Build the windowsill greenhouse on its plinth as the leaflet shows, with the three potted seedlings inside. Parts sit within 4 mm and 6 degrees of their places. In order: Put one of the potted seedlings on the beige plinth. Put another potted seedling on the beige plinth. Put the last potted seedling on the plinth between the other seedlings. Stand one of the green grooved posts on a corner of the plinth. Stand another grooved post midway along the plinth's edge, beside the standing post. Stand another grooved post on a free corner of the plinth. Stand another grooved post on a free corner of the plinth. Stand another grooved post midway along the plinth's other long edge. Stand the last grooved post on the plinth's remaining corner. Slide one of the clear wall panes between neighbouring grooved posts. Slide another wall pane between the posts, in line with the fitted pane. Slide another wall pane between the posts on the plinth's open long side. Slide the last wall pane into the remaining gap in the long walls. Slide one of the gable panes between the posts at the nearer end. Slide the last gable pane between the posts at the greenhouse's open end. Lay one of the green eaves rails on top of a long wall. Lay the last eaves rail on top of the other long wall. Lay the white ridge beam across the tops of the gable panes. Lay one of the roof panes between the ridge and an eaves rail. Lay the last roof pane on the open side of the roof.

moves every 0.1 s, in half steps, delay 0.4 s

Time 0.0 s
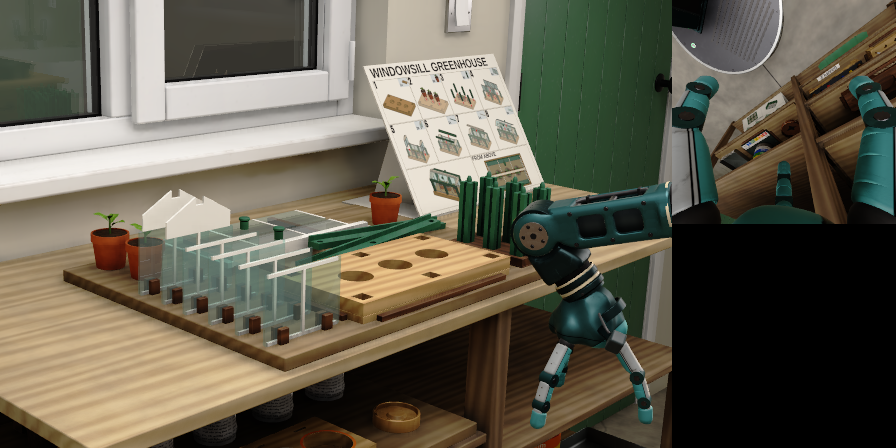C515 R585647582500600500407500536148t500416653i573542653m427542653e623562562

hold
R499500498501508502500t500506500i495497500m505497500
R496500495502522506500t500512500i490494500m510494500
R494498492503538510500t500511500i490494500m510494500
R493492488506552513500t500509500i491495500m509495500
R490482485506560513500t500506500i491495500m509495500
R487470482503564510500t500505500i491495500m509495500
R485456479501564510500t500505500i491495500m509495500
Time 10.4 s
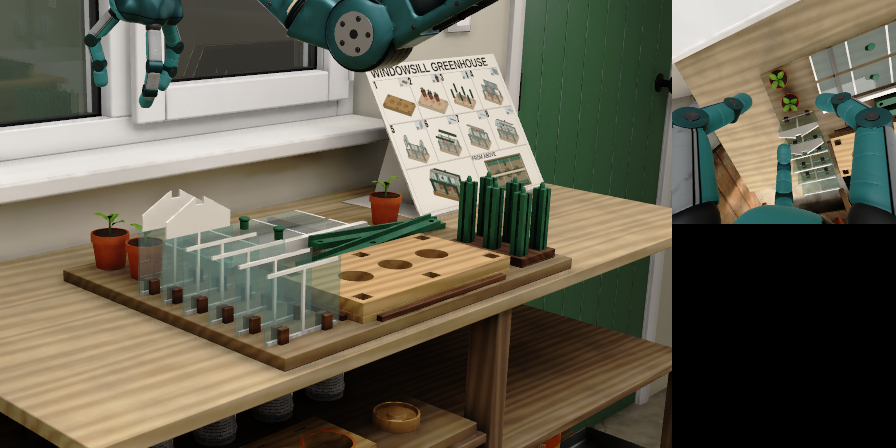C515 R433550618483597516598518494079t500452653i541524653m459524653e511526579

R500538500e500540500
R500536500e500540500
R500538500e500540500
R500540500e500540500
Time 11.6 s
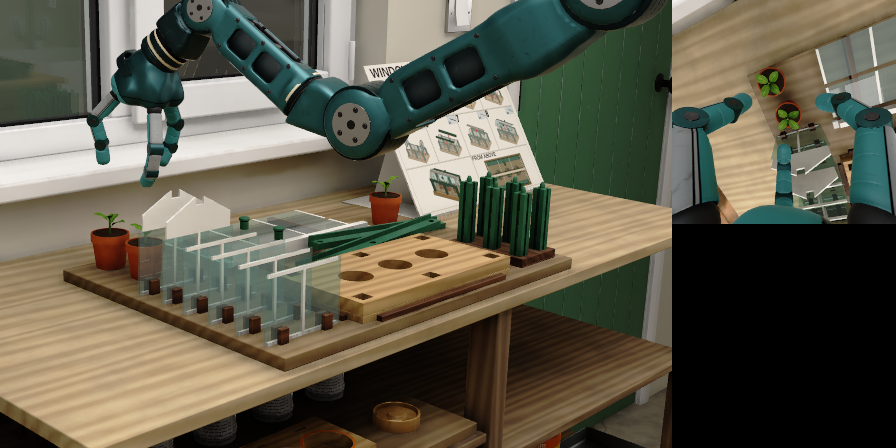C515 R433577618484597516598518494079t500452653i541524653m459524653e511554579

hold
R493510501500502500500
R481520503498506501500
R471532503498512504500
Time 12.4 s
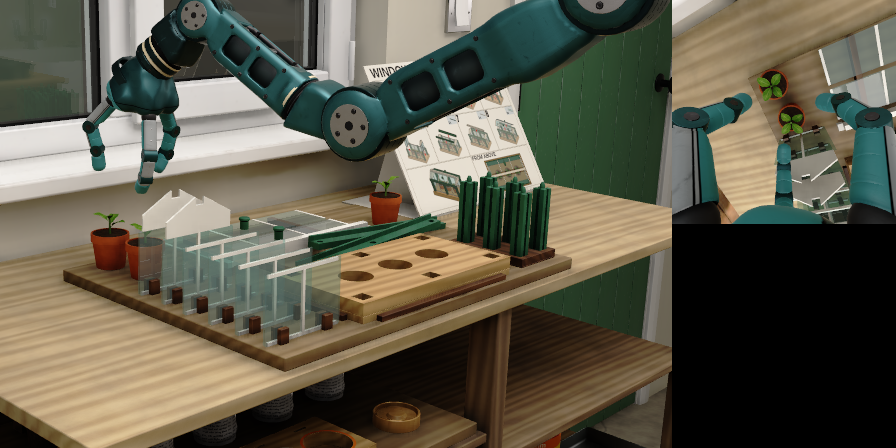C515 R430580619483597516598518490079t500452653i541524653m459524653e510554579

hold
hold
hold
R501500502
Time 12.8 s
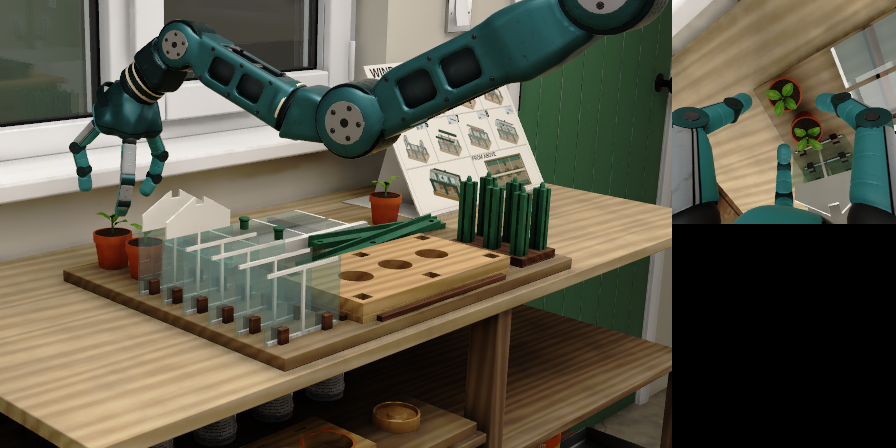C515 R425588620483597516596520479079t500452653i541524653m459524653e509552578

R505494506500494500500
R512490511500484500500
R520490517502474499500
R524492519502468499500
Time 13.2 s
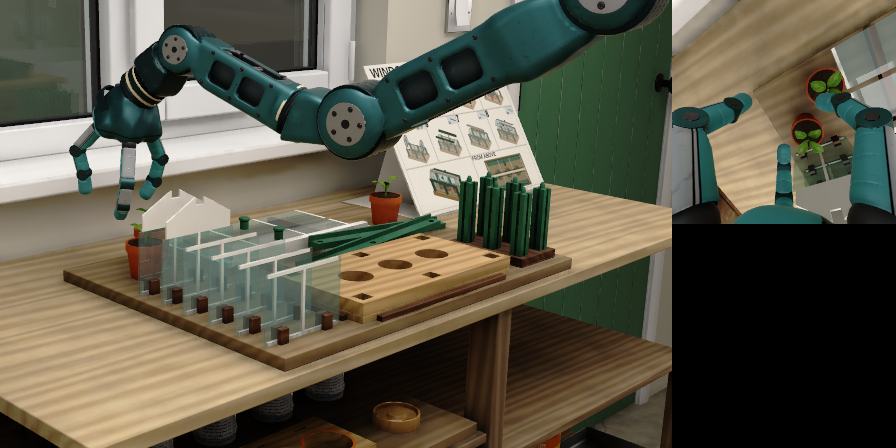C515 R425589620482597516596521479079t500452653i541524653m459524653e509553577

R527496519499466498500
R528498518499466498500
R528498518498466501500
R529500520498468501500
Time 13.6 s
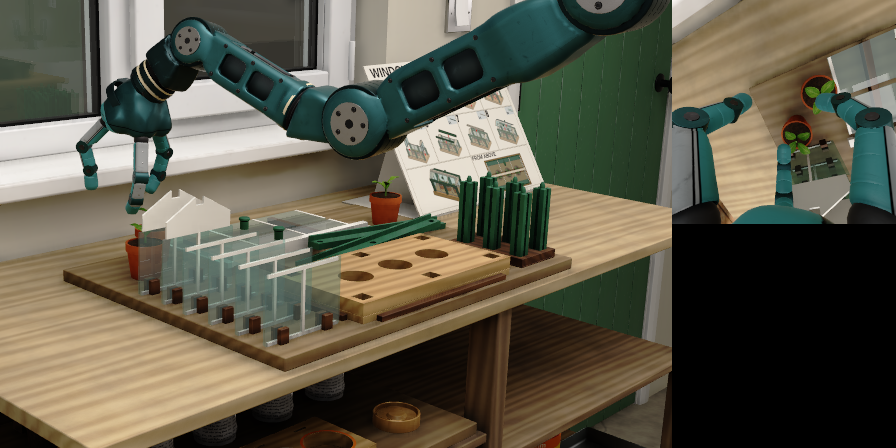C515 R429587623480597514598520496079t500452653i541524653m459524653e511553582

R524508519500474500500
R516514516500482500500
R508512509498490501500
hold
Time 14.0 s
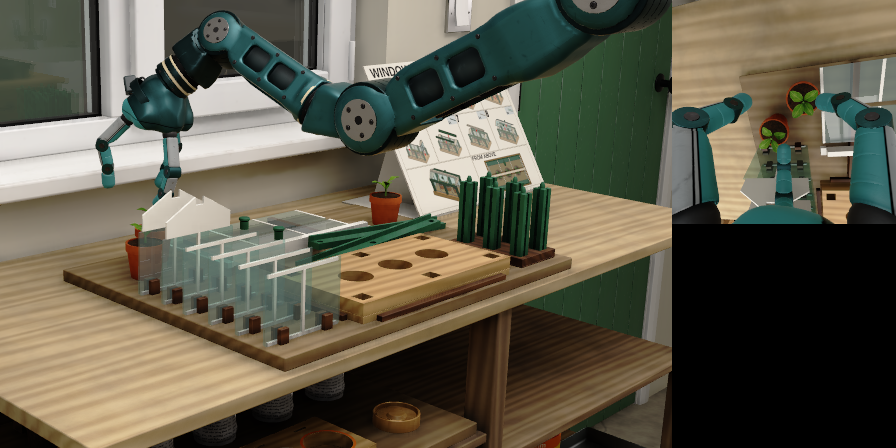C515 R435587627478597508596520521079t500452653i541524653m459524653e515553588

hold
hold
R501496502500506497500
R503492503499512496500
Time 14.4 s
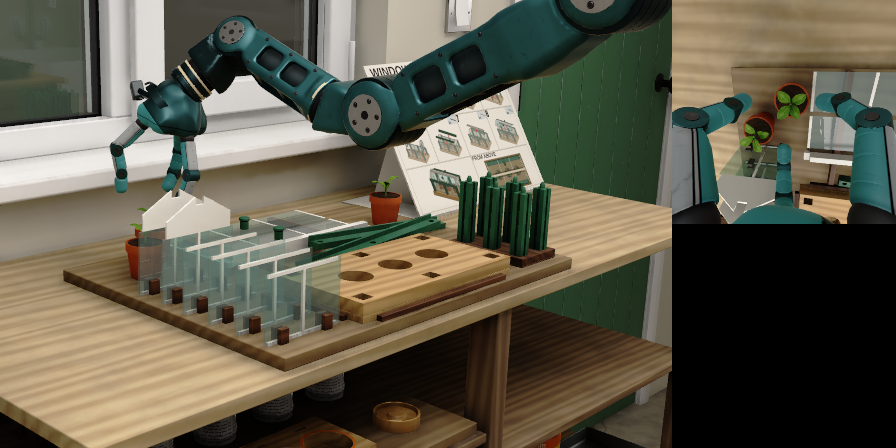C515 R437589629476597506593521529079t500452653i541524653m459524653e517552590

R503488503498518494500
R503488503498522491500
R501492504497522490500
R499500506495522491500
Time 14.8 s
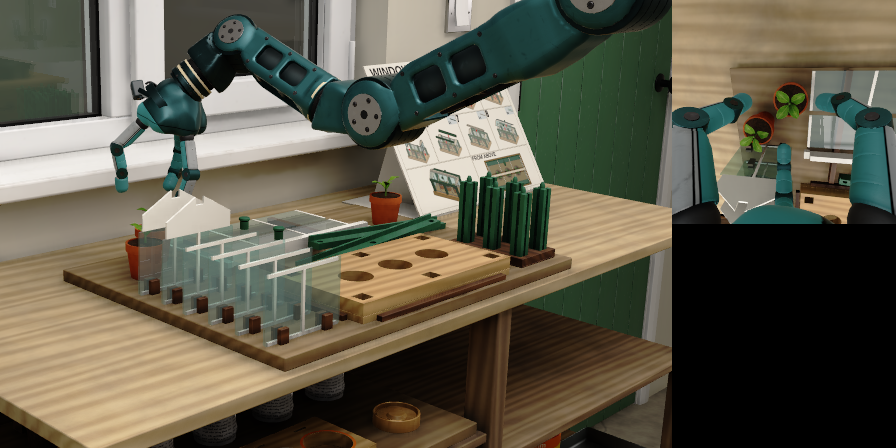C515 R437588629478597506594520526079t500452653i541524653m459524653e517552590

R499506506498518494500
R500508503499512496500
hold
hold
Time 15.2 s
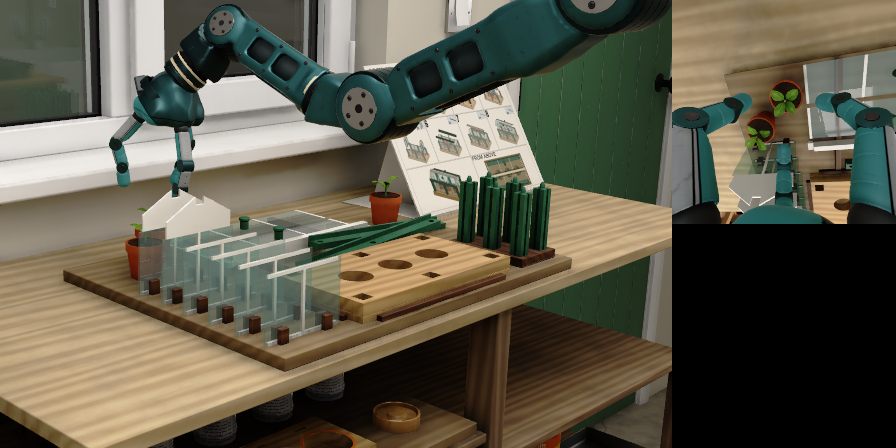C515 R438586630485599507598514511079t500452653i541524653m459524653e515550590

hold
R498518501
R496536501500502500500
R494546502
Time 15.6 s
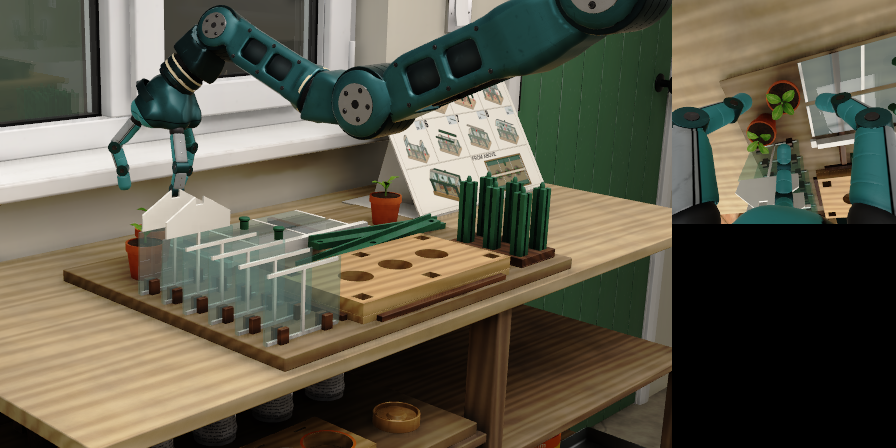C515 R438587631488599507599512503079t500452653i541524653m459524653e513549589

R494546502
R495546504
R497544503
R497534503
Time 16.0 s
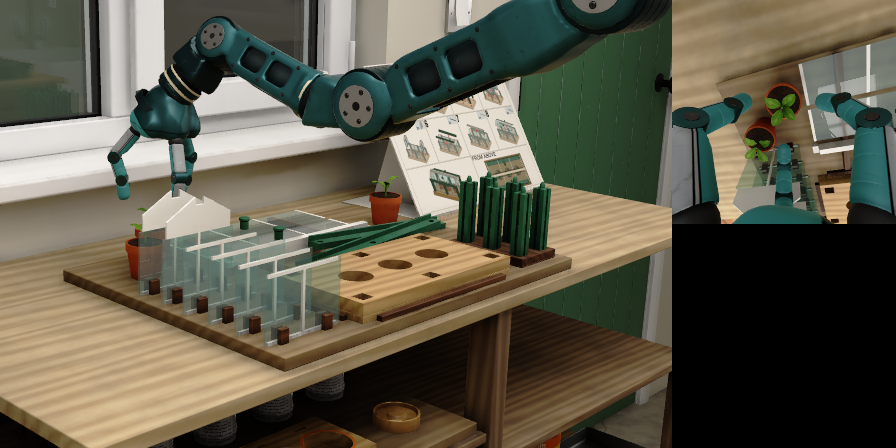C515 R437592631488599507599512502079t500452653i541524653m459524653e514549589

R497524503
R498512501
hold
hold
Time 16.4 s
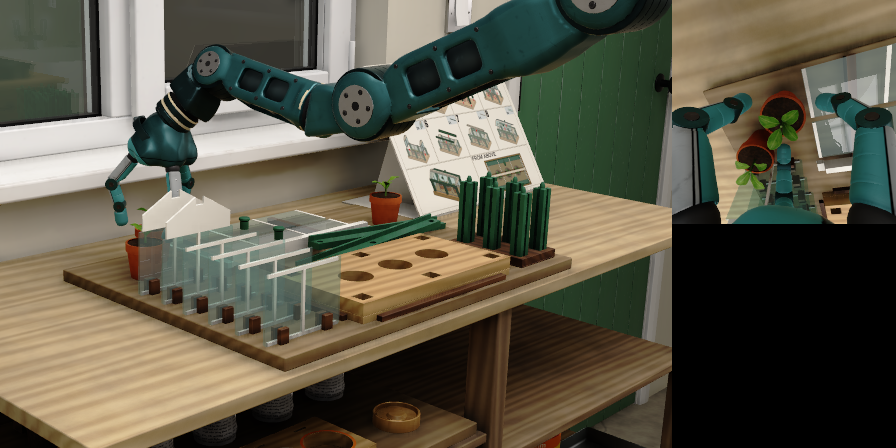C515 R436602632488599507599512502079t500452653i541524653m459524653e513549589

hold
Rt500503500i497499500m503499500
Rt500505500i496497500m504497500
Rt500505500
Rt500505500i495497500m505497500
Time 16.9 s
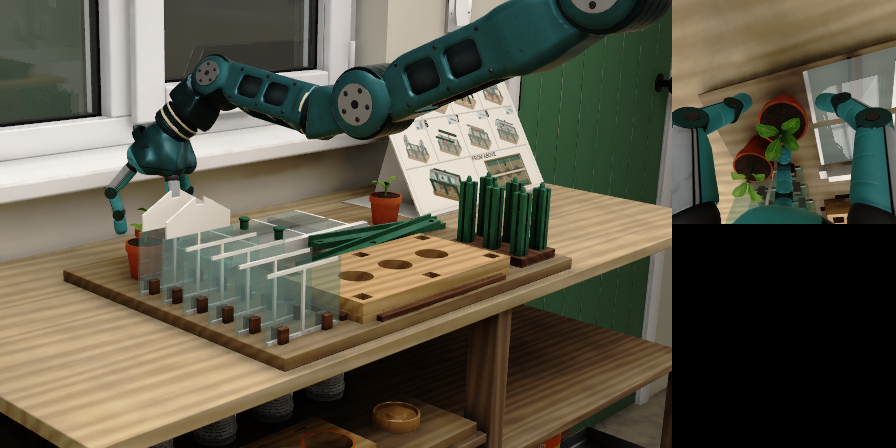C515 R436604632488599507599512502079t500452653i541524653m459524653e513549589

Rt500505500i495497500m505497500
Rt500505500i495497500m505497500
Rt500506500i495497500m505497500
Rt500506500i495497500m505497500
Rt500506500i495497500m505497500
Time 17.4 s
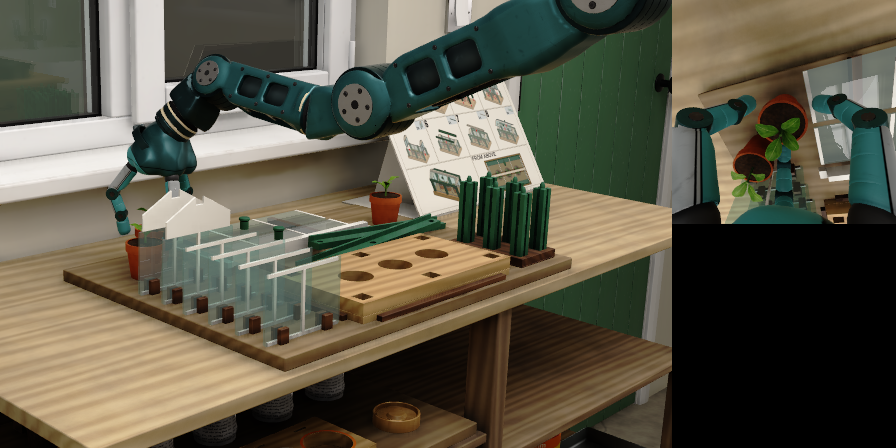C515 R436604632488599507599512502069t500457653i537522653m463521653e513549589

Rt500506500i495497500m505497500
Rt500501499i499499499m501499499
Rt500505498i494496498m507496498
Rt500509497i488493496m512493496
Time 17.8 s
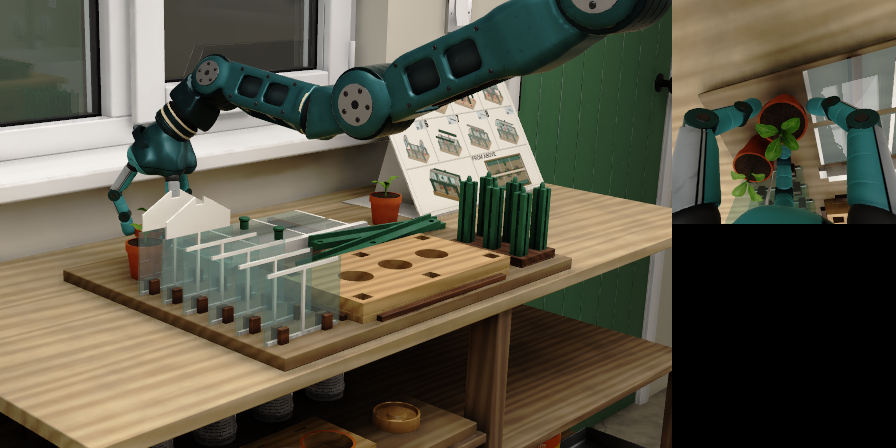C515 R436604632488599507599512502056t500464653i531518653m469518653e513549589

Rt500513496i485491494m515491494
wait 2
R500478500i486492495
R500460500
R498466501
R500484500
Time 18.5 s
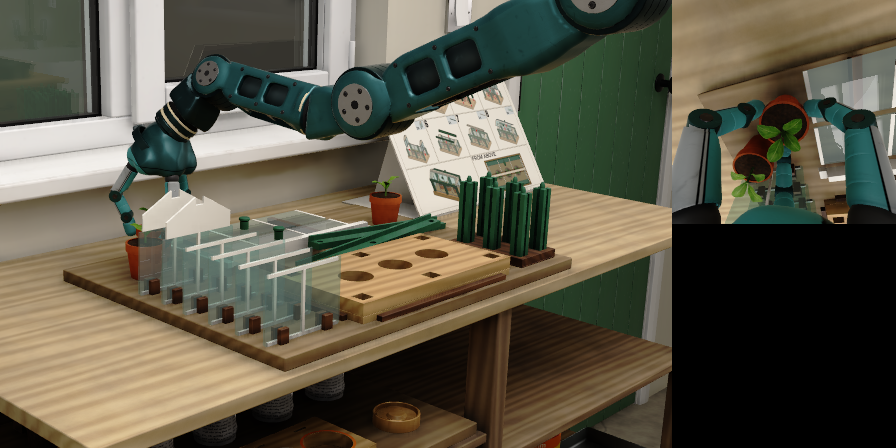C515 R436605632488599507599512502049t500467652i529517652m472516652e513549589

hold
hold
hold
R500494500
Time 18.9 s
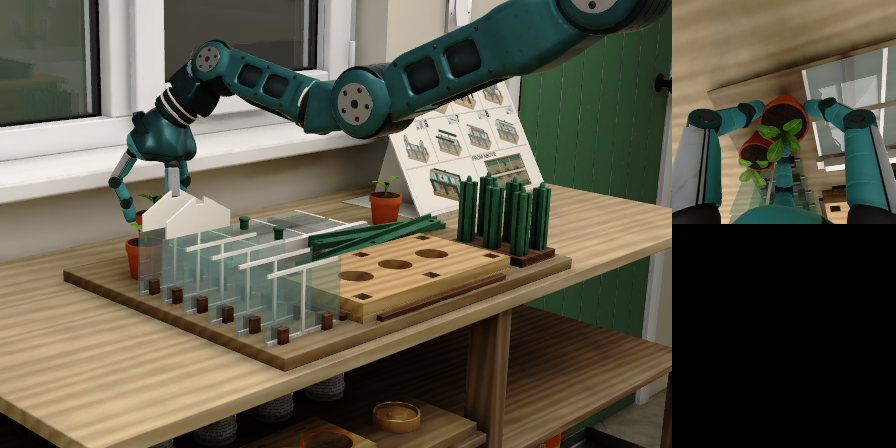C515 R436599632488599507599512502049t500467652i529517652m472516652e513548589

R500482500e497480500
R500466500e497462500
R500452500e497452500
R502446499e497454500
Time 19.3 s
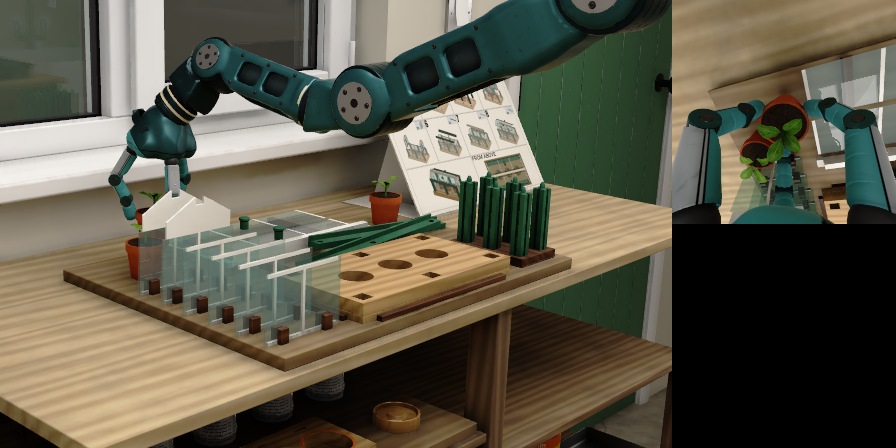C515 R436599632488599507599512502049t500467652i529517652m472516652e513548589

R500446500e497454500
R500450500e497454500
R502456499e500456500
R502466499e500456500
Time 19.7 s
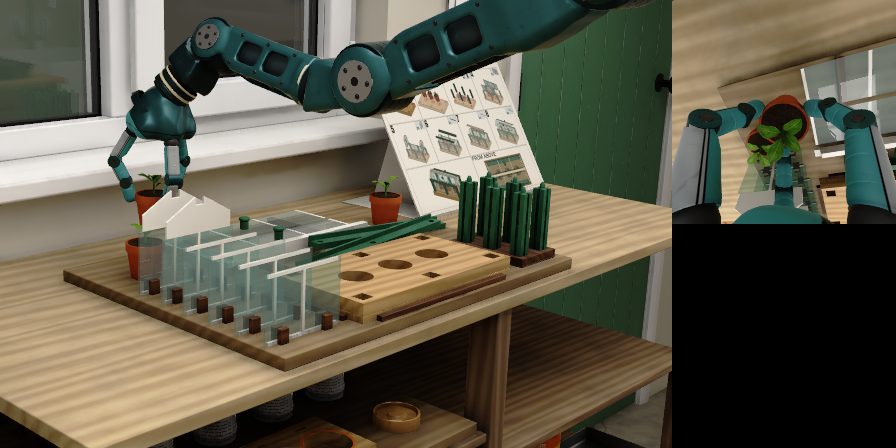C515 R436589632488599507599512502049t500467652i529517652m472516652e513539589

R502482499e498472501
R500494500
hold
hold
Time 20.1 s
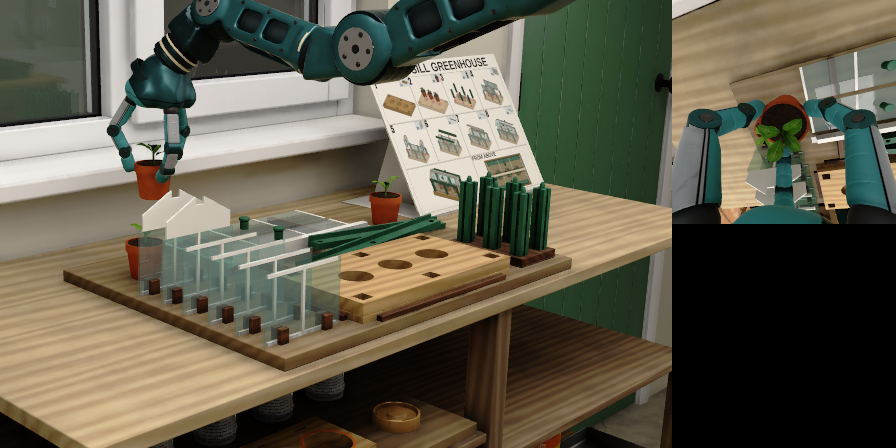C515 R436579632488599507599512502049t500467652i529517652m472516652e513529589

hold
R503498497
R521498491
R541500481
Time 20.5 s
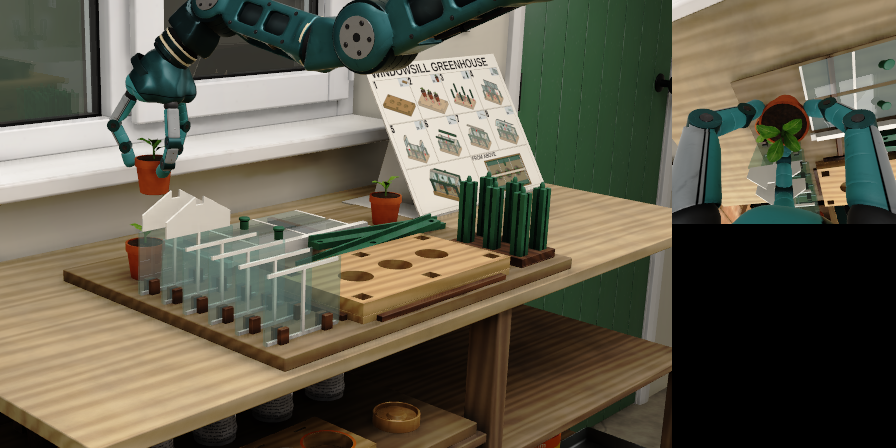C515 R436579632488599507599512502049t500467652i529517652m472516652e513528589

R565504469
R583504462
R592506457
R593506456
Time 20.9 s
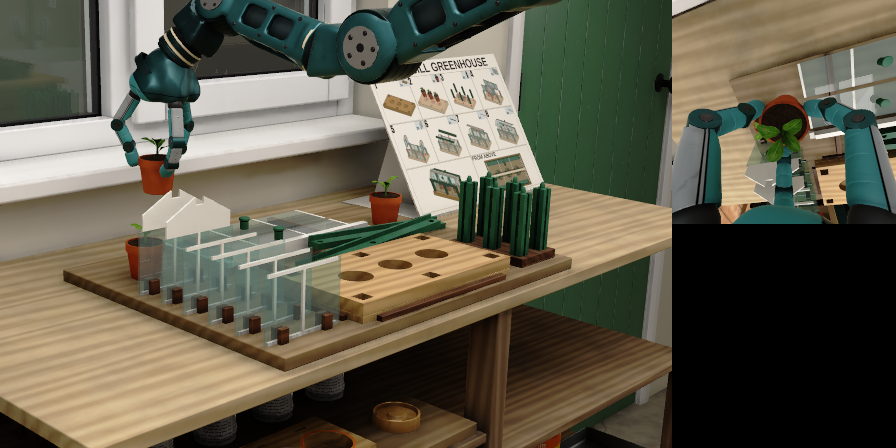C515 R438578631488599507599512502049t500467652i529517652m472516652e514531588

R593506456
R592506457
R592508457
R592510457
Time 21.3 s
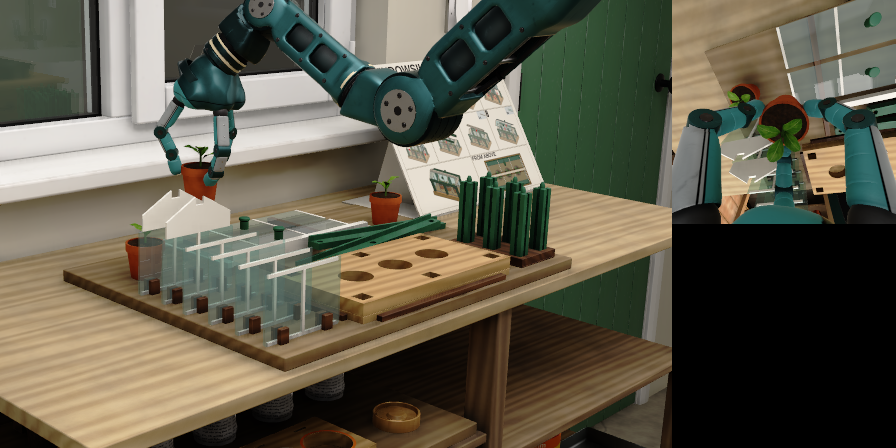C515 R459580621487599507599513502049t500467652i529517652m472516652e530553580

R592512457500498497500
R592514457
R592518457
R590524458
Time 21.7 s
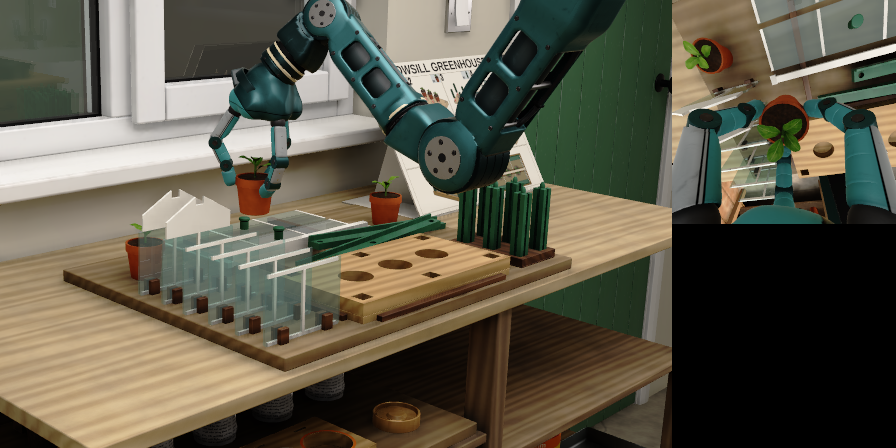C515 R476581613487599507599513502049t500467652i529517652m472516652e540562574

R583534462
R570542468
R547544479
R524540488
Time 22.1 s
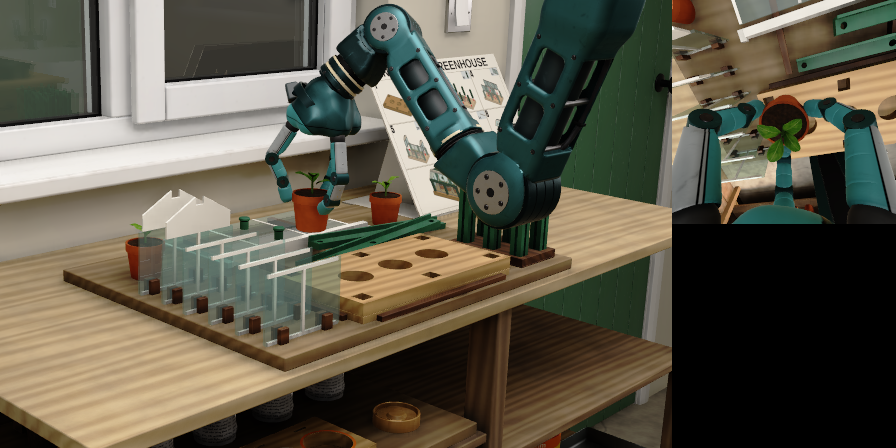C515 R499585603488599508599512503049t500467652i529517652m472516652e558571561

R507526496499500498500
hold
hold
hold
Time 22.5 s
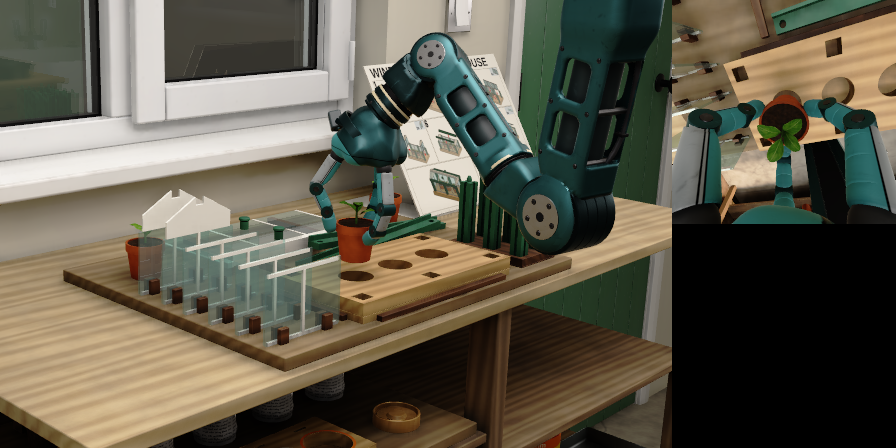C515 R509593598488599508599512503049t500467652i529517652m472516652e568574552

R500500500
R497504500
R497510500
R500516500
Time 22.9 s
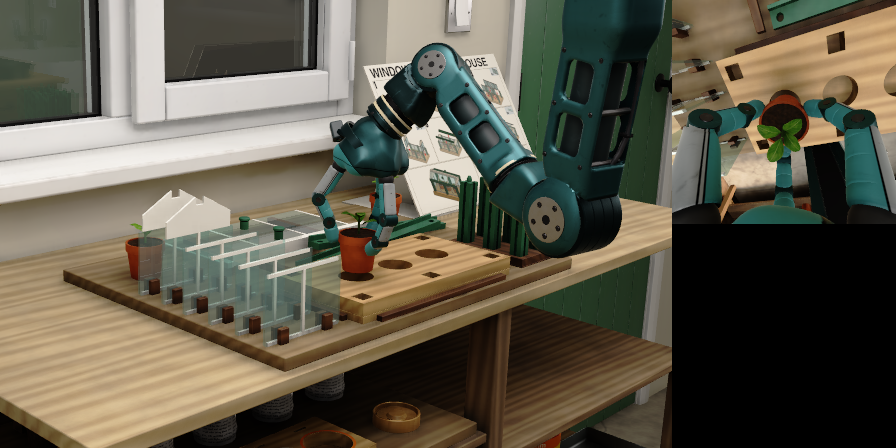C515 R510595597488599507599511503049t500467652i529517652m472516652e569574550

R500520500
R500520500
R500518500
R500516500
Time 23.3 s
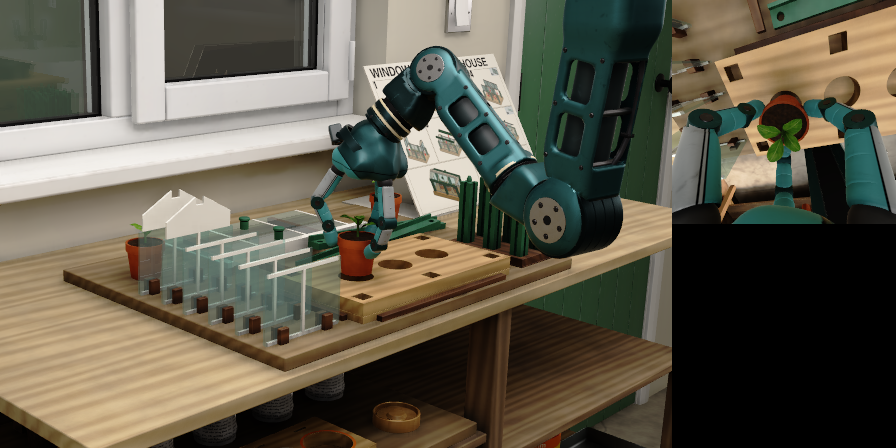C515 R510598597489599507599511503049t500467652i529517652m472516652e570574549

hold
R500502500
hold
hold
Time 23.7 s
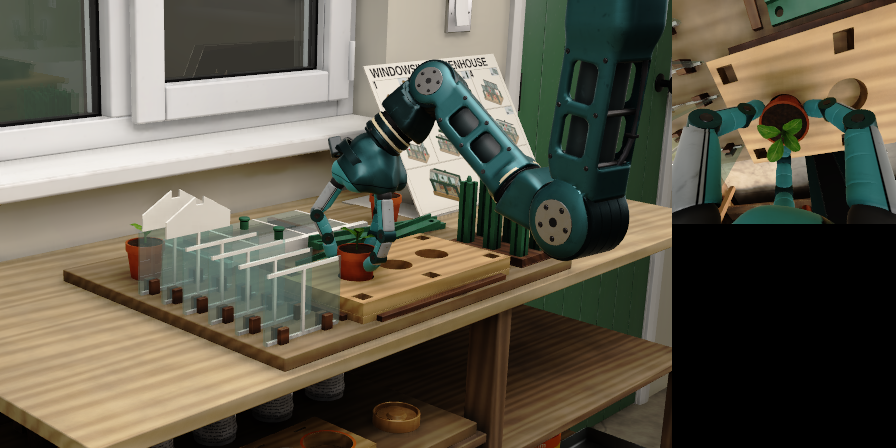C515 R509602598489599507599511503049t500467652i529517652m472516652e571575548

Rt500506499i493495498m507496498
Rt500499500i499500500m501500500
Ri501500500m499500500
R500500500t500499500i501501500m499501500
Rt500498500i502501500m498501500
Rt500497500i502501500m498501500
Rt500492500i507504500m493504500
Rt500488500i510506500m489506500
hold
